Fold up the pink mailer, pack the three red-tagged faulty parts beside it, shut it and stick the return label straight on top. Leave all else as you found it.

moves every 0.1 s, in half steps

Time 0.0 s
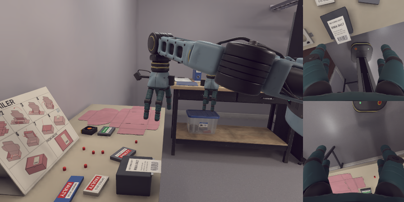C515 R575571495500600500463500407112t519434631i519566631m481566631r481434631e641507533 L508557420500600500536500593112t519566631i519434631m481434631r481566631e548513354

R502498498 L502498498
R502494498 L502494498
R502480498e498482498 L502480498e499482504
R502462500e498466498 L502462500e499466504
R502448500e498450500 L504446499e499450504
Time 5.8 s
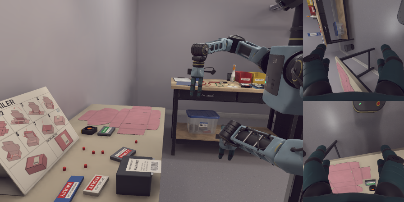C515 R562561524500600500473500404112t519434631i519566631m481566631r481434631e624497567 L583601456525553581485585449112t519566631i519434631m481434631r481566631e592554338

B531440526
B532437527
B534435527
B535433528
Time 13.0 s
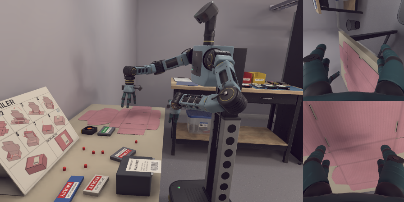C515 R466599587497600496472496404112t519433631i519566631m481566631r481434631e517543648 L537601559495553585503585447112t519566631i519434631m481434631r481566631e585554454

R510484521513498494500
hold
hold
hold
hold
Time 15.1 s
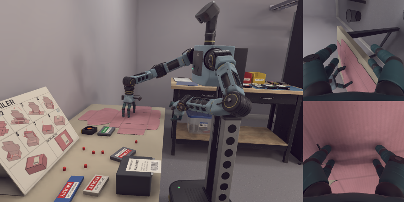C515 R466616590499600500473500404093t519446631i519554631m481554631r481446632e518549643 L540605566481553583512585449071t519544632i519457631m481457632r481543631e591560458

R538524499t500496499i500505499m500505499r500495499 L506512519500486500500t500489500i500511500m500511500r500489500
R555524498i500505499m500504499r500495499 Lt500498500i500504500m500504500r500496500
R567522498t500498500m500502500 L504504509t500491499i500515498m500515498r500485498
R571520497i500500501 Lt500495500i500504500m500504500r500496500
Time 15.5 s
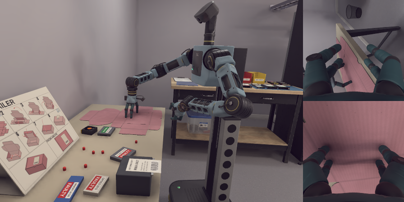C515 R472617589499600501473501404103t518441630i519561629m481561630r481441631e519549647 L541607568476553581515585449047t519533631i519470631m481470631r481530631e595563461

R567520498t500500501i500499502m500498501 Lt500491499i500511498m500511498r500489498
R551520499i500498502 Lt500499500i500498500m500498500r500502500
Ri500497502m500496501r500500501 Lt500501500
Rt501501501i500496502m500496502r500501501
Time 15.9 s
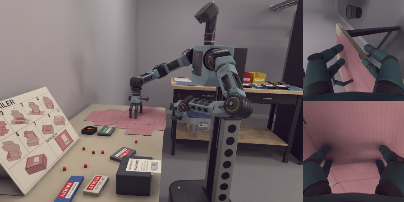C515 R478617588500600501473501404104t517441631i519561630m481561630r481441631e521550650 L541607568476553581515585449043t519530631i519471631m481471631r481529630e595563461

Rt502501500i500495502m500495502
Rm500494502
Rt501505501i500489503m500489503r500508502
Rt500509502i500484503m500484503r500513502
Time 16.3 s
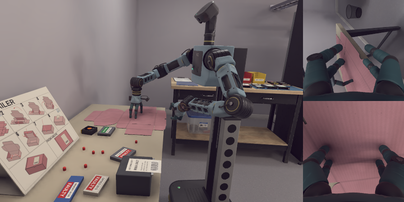C515 R478617588499600501473501404104t518441631i519562630m481561630r481441631e521550651 L541607568476553581515585449045t519531631i519470631m481470631r481530631e595563461

Rt500508502i500485503m500485503r500512502
R515520503i500486503m500486503r500511502 L500512500
R523522502t501506501i500488502m500488502r500509501 L496534501500498500500
R525522502i500490502m500490502r500506501 L490550502
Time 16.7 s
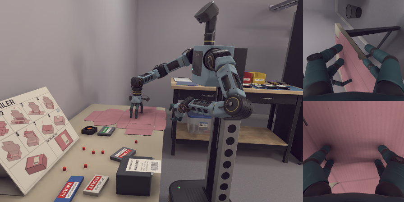C515 R479617588499600501473501404100t518443631i519559630m481559631r481444631e521550651 L540609568476553581515585449045t519531631i519470631m481470631r481531631e595563461

R525522502t501504501i500492502m500493502r500504501 L482554503
Rt500502501i500494502m500495502r500503501 L474544503
R513522504i500495502r500502501 L466528504
Rt501501500m500496501r500501500 L464510503
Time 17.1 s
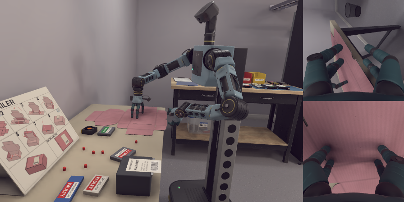C515 R481617588499600501473501404099t518443631i519559631m481558631r481445631e521551652 L536616568475552581515585450045t519531631i519470631m481470631r481531631e592566463

Ri500496501m500497501 L468496504
Rr500499500 L476482502
Ri500497501 L486472503
Rt500500501m500498501 L490460502
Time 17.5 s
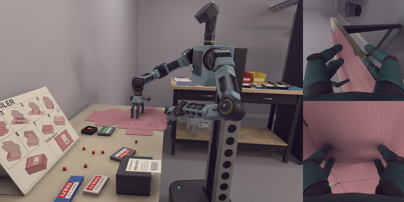C515 R481617588499600501473501404100t518443631i519559630m481558631r481445631e522551652 L533614569475553581516585450045t519531631i519470631m481470631r481532631e590567464

L488450502
L480442502r500499500
L472438503r500497500
Rt501500500 L462440503
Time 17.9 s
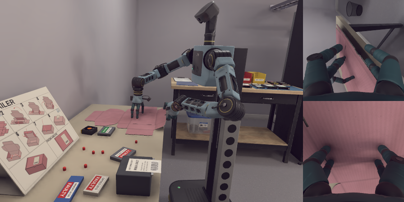C515 R481617588499600501473501404100t518443631i519559630m481559631r481444631e521551651 L530606569475553581516585450045t519531631i519470631m481470631r481535631e589566463

L452444505r500494500
L444452504r500493500
L438460505
L434474506r500492499
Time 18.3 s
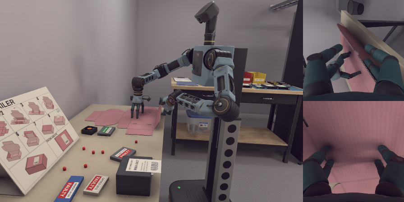C515 R481617588499600501473501404100t518443631i519559630m481559631r481444631e521551652 L522598569475553581516585450045t519531631i519470631m481470631r481534631e583567464

L430488507r500492499
L432504508496500501500r500492499
L435518510489500498500
L441530511485500497500r500493500
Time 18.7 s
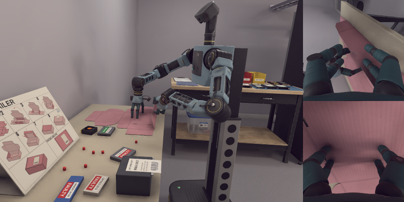C515 R481617588499600501473501404100t518443631i519559630m481559631r481444631e522551652 L512599570476555580517583447045t519531631i519470631m481470631r481529631e576569468

L449536511483500497500
L463532509485500497500r500497500
L477522506r500500501
Lr500502500
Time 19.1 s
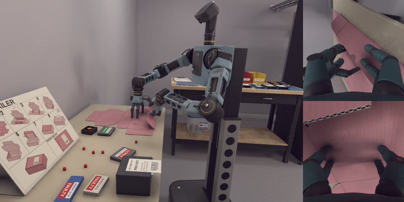C515 R481617588499600501473501404100t518443631i519559630m481559631r481444631e522551652 L507603571477561576518579442045t519531631i519470631m481470631r481525630e570572472

Lr500504501
Lr500506501
Lr500508501
Lr500509501
Lr500510502
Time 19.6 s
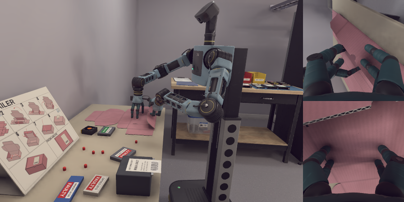C515 R481617588499600501473501404100t518443631i519559630m481559631r481444631e521551652 L507603571477562575519579441045t519531631i519470631m481470631r481525630e570572473

Lr500512502
Lr500513502
Lr500514502
Lr500515502
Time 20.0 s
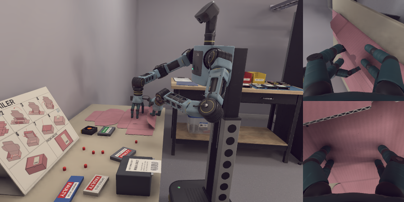C515 R481617588499600501473501404100t518443631i519559630m481559631r481444631e521551652 L507603572477561575519579441045t519531631i519470631m481470631r481525630e570572473

Lr500516502
Lr500517502
Lr500518502
Lr500519502
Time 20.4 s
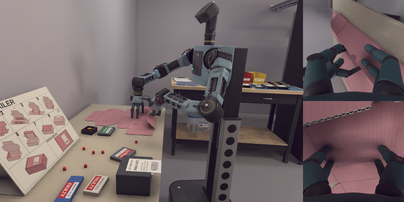C515 R481617588499600501473501404100t518443631i519560630m481559631r481444631e521551651 L507603572477561575518579441045t519531631i519470631m481470631r481526630e570572473

Lr500520501
Lr500521501
Lr500521501
Lr500522501
Lr500523501
hold
Lr500524500
Lr500525500
hold
L498510498r500526500
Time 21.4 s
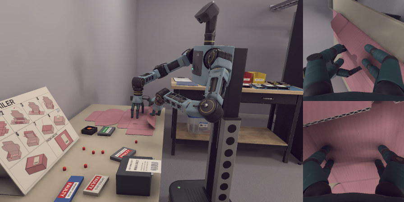C515 R481617588499600501473501404100t518443631i519560630m481559631r481444631e521551651 L507603572477561576518579442045t519531631i519470631m481470631r481528631e570572473

Lr500526500
Lr500527500
hold
Lr500528499
Lr500529499
hold
Lr500529499
hold
Lr500529499
hold
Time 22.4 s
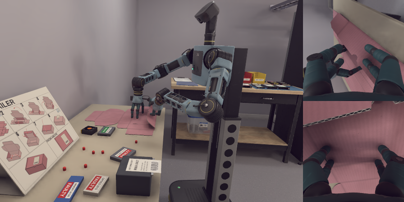C515 R481617588499600501473501404100t518443631i519560630m481559631r481444631e521551651 L507603572477561576518579442045t519531631i519470631m481470631r481530631e570572473

Lr500530499
hold
hold
hold
Lr500530498
hold
hold
Lr500530498
hold
Lr500530498
hold
Lr500531498
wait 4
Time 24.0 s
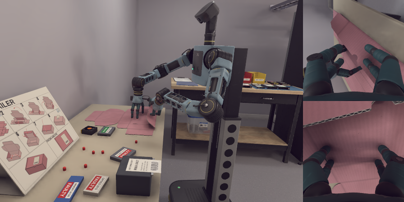C515 R481617588499600501473501404100t518443631i519560630m481559631r481444631e521551651 L507603572477561576518579442045t519531631i519470631m481470631r481531631e570572473

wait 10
L522490474509500502500
R509516502r500499500 L549470448517500505500t500496500i500503500m500503500r500512501
R513480502502502498500i500497501 L573468421519500505500t500495499i500507499m500507499r500493499
R518442499502508498500t500505500i500493501m500494500r500504500 L583480409515504503500t500489497i500517496m500517496r500471495
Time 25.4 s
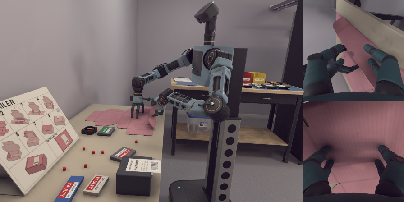C515 R481617588500600501473501404100t518443631i519560630m481559631r481444631e522551652 L512600566475556579517583446040t519528631i519472631m481472631r481541632e576567465

R535414493500530502500 L574504405504516501500t500484495i500526492m500526492r500461490
R553404490497552507500i500489500m500490500 L556524406496530501500t500482495i500527490m500527490r500466488
R567418488495572507500t500505500i500495500m500495500r500504500 L532538411492540499500t500483495i500523490m500523490r500474489
R572430485493580507500t500510500i500491500m500490500r500510500 L513544416490546500500t500505504i500491506m500491506r500508506
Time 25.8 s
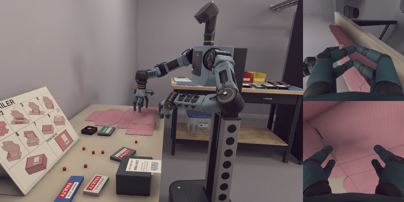C515 R488604587498600500453499412085t518449631i519550631m481550631r481448631e522549656 L522602551484556581510583445000t519510626i519498623m481495624r481506624e583554454

R574442482493584507500t500503500i500496500m500495500r500505500e508504513 L504544420490550500500t500509505r500511506
R576450482494584509500t500510500i500484500m500484500r500516500 L498542421490550500500t500505503i500491506m500495504r500506504
R578462482494584509500t500505500i500492500m500495500r500508500 L488536411492544499500t500499502i500498504m500499503r500501503
R578472484494584509500t500510500i500492500m500491500r500511500 L476528403494536499500t500497501i500501502
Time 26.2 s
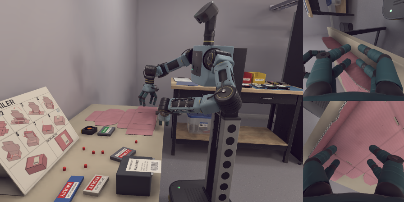C515 R499595584492600499419493441064t518459631i519539631m481539631r481461632e524550657 L522608539505560580495580440012t519516630i519487630m481487630r481513630e580554454

R578484482493584507500t500505500i500495500r500505500 L478518423496524499500t500497501i500502501m500502501r500498501
R576494482493584507500t500510500i500490500m500490500r500510500e503516485 L485510452t500497499i500504499m500504499r500496499
R576502480494584509500t500504499i500494499m500494499r500506499e495504483 Lt500490496i500515494m500514494r500486494
R572512483494580509500t500511498i500484497m500484497r500516497e487492484 Lt500497499i500505498m500504498r500495498
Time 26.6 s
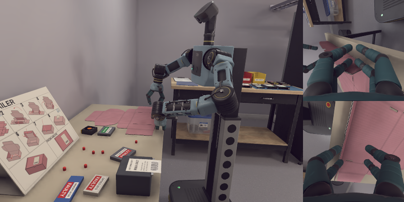C515 R509593581488599500403488477049t518467631i519532631m481533631r481468632e525553655 L519610529513561578490579440006t519512631i519490631m481490630r481510631e578554454

R549540489495560507500t500505500i500495500m500495500r500505500e494498491 Lt500495498i500508496m500508496r500492496
R524566496t500509501i500491501m500491501r500509501e504508499 L502500502t500502502i500494502m500495502r500504502
R502570502t500510501i500497501m500497501r500503501 Li500494502
R496558503t500512500i500491500m500491500r500509500 Lm500496502r500504502
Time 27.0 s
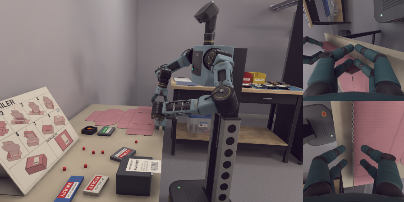C515 R516601579484599502402484508028t518478631i519522631m481522631r481478631e524554654 L519611528514561578490579440002t519510631i519492630m481491630r481508630e578554454

R496544503t500506499i500495499m500494499r500505499
R498534502t500506497i500487496m500487496r500514496
R498522502t500504500i500496500m500497500r500504500
Ri500497501m500498501r500503501
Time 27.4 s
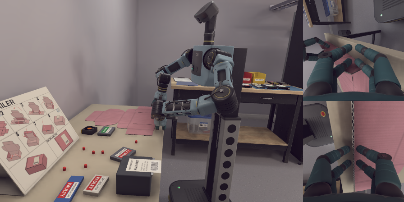C515 R515607579484599502402484509011t518486629i519514629m481513629r481487630e526555655 L519611529514561578490579440005t519511631i519490631m481489631r481510631e578554454

Ri500499502m500500502r500501502
Rt500503501i500497501m500498501r500503501
Rt500504500i500496500m500496500r500505500
Rt500505500i500495500m500496500r500505500
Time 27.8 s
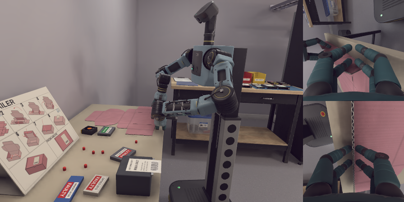C515 R515608579484599502402484508004t518490631i519511631m481512631r481490631e526555655 L519611529514561578490579440005t519511631i519490631m481489631r481510631e578554454

Rt500505500i500495500m500496500r500505500
Rt500504500i500495500m500496500r500504500
Rt500499500i500500499m500498501r500500499
R500502502t500509495i500486493m500487494r500514493
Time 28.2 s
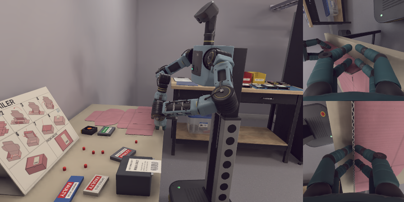C515 R515608579484599502402484508001t518492632i519509632m481509632r481492632e526555655 L519611529514561578490579440005t519511631i519490631m481489631r481510631e578554454

R498506502499500494500t500517490i500474484m500476485r500526484
R496510501498500488500t500523486i500467478m500469478r500533477
R492510501497500482500m500470479
R490510502496500480500t500521488i500469479r500531478 L496500503
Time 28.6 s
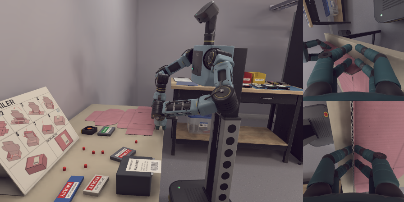C515 R515608579490600501401490508000t518494630i519507630m481507630r481494630e526555655 L519611529513561578489579440005t519511631i519490631m481489631r481510631e578554454

R490510502499500482500m500471480 L470500505
L441502511
L421502523
R498510502500500498500 L417502534
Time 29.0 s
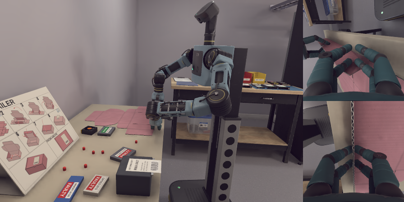C515 R514608579496600501400496508000t518494630i519507630m481507630r481495630e526555655 L511611530514561578489579440005t519511631i519490631m481489631r481510631e573558458

L424504553
L437506568
L456508581
L474510590
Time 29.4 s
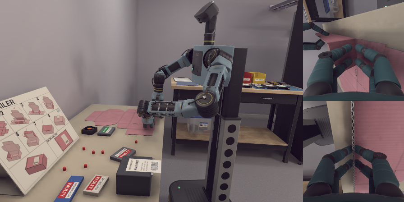C515 R513608579496600500400496508000t518494630i519507630m481507630r481495630e526555655 L501612540514561578490579440005t519511631i519490631m481490631r481510631e563563466

L490508591
L501504585m500498501
L513502573i500495503m500499500
L520502555i500494503
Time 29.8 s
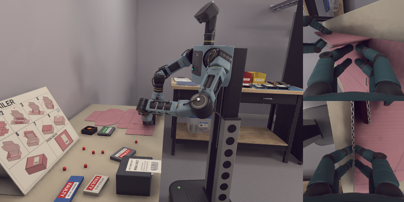C515 R514608579496600500400496508000t518494630i519507630m481507630r481495630e526555655 L501613553514561578489579440003t519511631i519492630m481489631r481510631e559567472

L518500533i500494502
hold
Li500496501
L504500497
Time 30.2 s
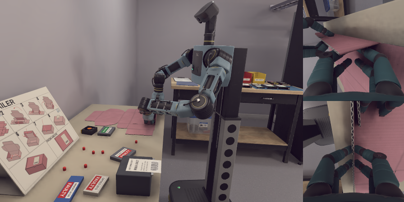C515 R514608579497600500400496508000t518494630i519507630m481507630r481494630e526555655 L503613556513561578490579440004t519511631i519491630m481489631r481510631e560567473

L494496467
L483488430i500494502
R500510500 L479478398
Rt500516492i500476486m500477486r500524485 L479472388
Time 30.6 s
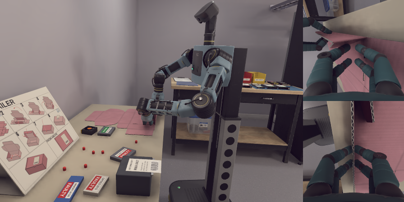C515 R514608579496600500400496509000t518494630i519507630m481507630r481494630e526555655 L500611545513561578490579440009t519511631i519486632m481489631r481510631e561566470

Rt500506498i500491496m500492496r500509496 L486476415
Rt500499500i500501500m500501500r500499500 L493486450i500503499
Rt500497500i500503500m500503500r500497500
R500510502t500495500i500505500m500505500r500495500
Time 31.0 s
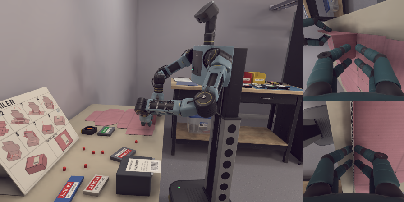C515 R513609579497600500400497509002t518491631i519509631m481510630r481492631e526555655 L499609537514561578490579440007t519511631i519487631m481489631r481510631e562563466

Rt500482500i500517500m500518500r500482500
Rt500480500i500518500m500518501r500479500 Li500501500
Rt500486500i500514500r500485500
Rm500506500 Li500501500
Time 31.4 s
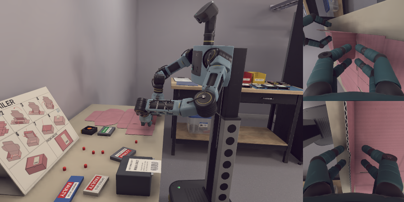C515 R513609579497600500400496508036t518473631i519525631m481525631r481474631e526555655 L499609537514561578490579440006t519511631i519488631m481489631r481510631e562563466

hold
L502496502498496498500t500502500i500498500m500498500r500503500
L510474498490478492500i500498500
R502492502t500498500i500502500m500502500r500498500 L518450497481458485500t500504500i500496500m500497500r500504500
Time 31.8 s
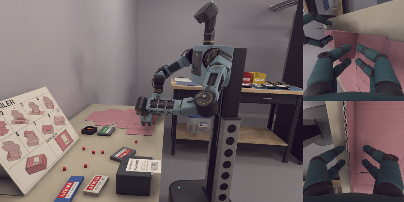C515 R513609579497600500400497508039t518472631i519528631m481527631r481472631e526555655 L499607537511563577495578437009t519513631i519487631m481487631r481513631e563562465

R502456502 L527432501474440478500e540448440
R499418506498502498500t500498500i500502500m500503500r500498500 L531426515471432477500t500504500i500496500m500496500r500504500
R481408528490514488500m500502500 L533432535471428475500
R460420556479526473500r500499500 L532440553473428476500t500504500i500496500m500496500r500504500
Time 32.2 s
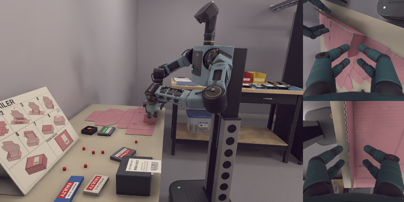C515 R512599581499600498401500512043t518470631i519529631m481530631r481471631e525553656 L503597538493575566527565429017t519517631i519483631m481484631r481516631e568554457

R440446584468540461500 L531454568471428477500
R427462603459548453500t500499500i500501500r500499500 L528464576471428477500t500503500i500496500m500496500r500504500
R423474612456552449500e558470595 L529476578471426477500t500502500
R421478614454554449500 L528484574472424479500t500503500i500496500m500496500r500504500
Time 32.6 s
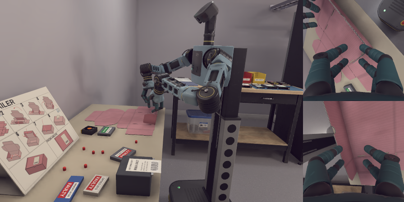C515 R504593593518596479408524530044t518470631i519530631m481530631r481470631e532549671 L507592548483584551557551435024t519520631i519480631m481480631r481520631e563556460

R421480612456554449500 L527492568470424479500
R421480612456554449500i500501500m500501500r500499500 L526498564470424479500t500504500i500496500m500496500r500504500
R421480612456554449500 L528504564469424477500
R423482612454554449500 L528508566469426477500t500504500i500496500m500496500r500504500
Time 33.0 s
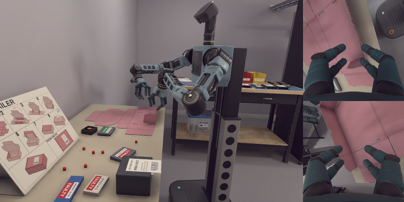C515 R490589612534577446434560545045t518469631i519531631m481531631r481469631e538546678 L511592559478594525587531460033t519524631i519476631m481476631r481524631e552564476

R425482611456554449500 L531510571467426478500e423514634
R430484604457552453500 L533512569470430479500e421490624
R451488574469538465500 L526508550477448484500e437480589
L515504528
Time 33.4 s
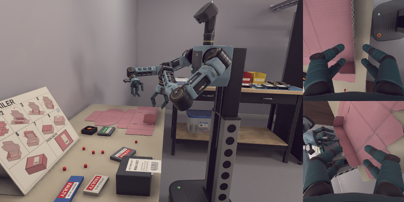C515 R479587627533554423463583542045t518469631i519531631m481531631r481469631e537547677 L515594569484599503598517489037t519526631i519473631m481474631r481527631e540565495

R494496511
hold
L504500497500500500500
hold
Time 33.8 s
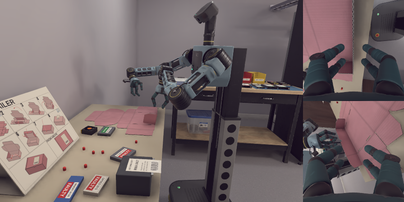C515 R479586628532553422465584542045t518469631i519531631m481531631r481469631e537547677 L516594569485599501598515492037t519526631i519473631m481474631r481527631e538564497

L500506500500500502500t500499500i500501500m500501500r500499500
L498532502501500504500t500495498i500508498m500507498r500493498e498492488
L496560503501498508500t500495500i500506500m500505500r500495500e501492482
L496568501t500495500i500505500m500504500r500495500
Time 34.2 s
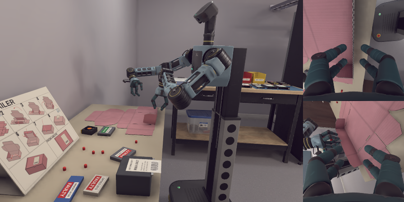C515 R479586628532553422465584542045t518469631i519531631m481531631r481469631e537547677 L515600570482598501598518492028t519522631i519478631m481478630r481522631e538564497

L496558499501500506500t500491501i500509501m500508501r500491501
L496542499t500497499i500505499m500504499r500496499
L496532499t500491497i500515495m500514496r500486496
L498522498t500495500i500506500m500504500r500495500
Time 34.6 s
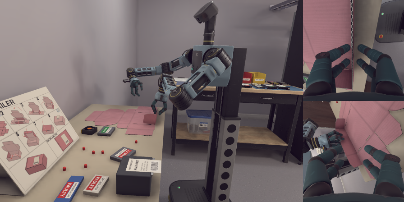C515 R479586628532553422465584542045t518469631i519531631m481531631r481469631e537547677 L514607570481598502598519492009t519514629i519489629m481487629r481513629e539564495

R502498498 Lt500498501i500503501r500498501
Lt500499502i500500502m500500502r500499502
Lt500496501i500503501m500502501r500497501
Lt500495500i500504500m500504500r500496500
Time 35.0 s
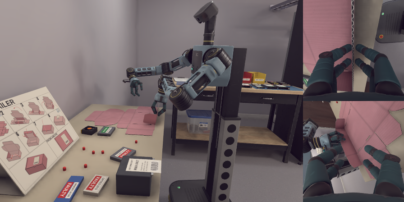C515 R478586628532553422465584542045t518469631i519531631m481531631r481469631e537547677 L514608570481598502598519492006t519512631i519490631m481488631r481511631e540565495

Lt500494500i500505500m500504500r500495500
Lt500494500i500505500m500505500r500495500
Lt500500499i500500499r500501500
Lt500498499i500503499m500501500r500498499
Lt500489495i500516492m500513494r500485493
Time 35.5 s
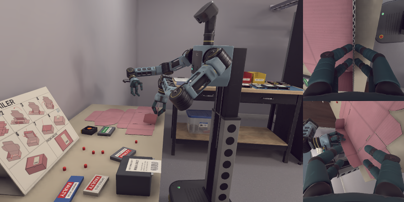C515 R478586628532553422465584542045t518469631i519531631m481531631r481469631e537547677 L514608570481598502598520492001t519508631i519492632m481492631r481509631e540565495

Lt500480490i500528484m500524485r500473484
Lt500476485i500534476m500531478r500467477
Lt500477486r500469478
L504498497t500478487
L511492494504502499500i500533477
